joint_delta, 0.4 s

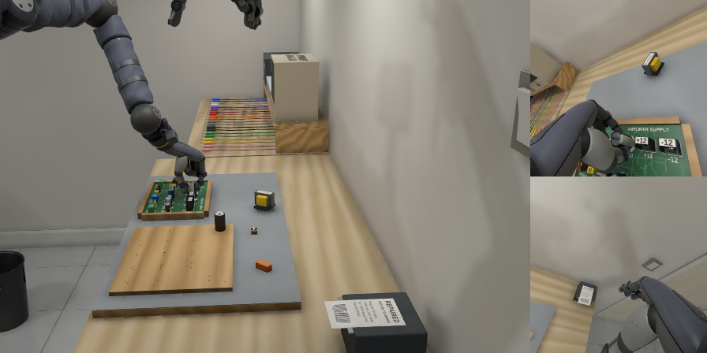R joints 104 12 -74 82 -114 96 -115, 591 12 528, 0 0 -100, 100 0 0, 96, tips 15 -12 123, 21 106 124, 4 106 125, -13 107 122, -28 104 102. L joints 21 89 -80 111 7 -50 126, 316 526 64, 0 -1 -100, -64 -77 1, 11, tips 15 -28 124, 15 -63 125, 7 -45 64, -10 -42 57, -22 -41 52. Torso joints 832. Camera 878 -752 585, -26 91 -34, 96 27 -2

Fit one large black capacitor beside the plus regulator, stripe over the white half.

R500500500499500500500500 L498501499501498501503489t500494498i501506498m500500500r500501500l501501501
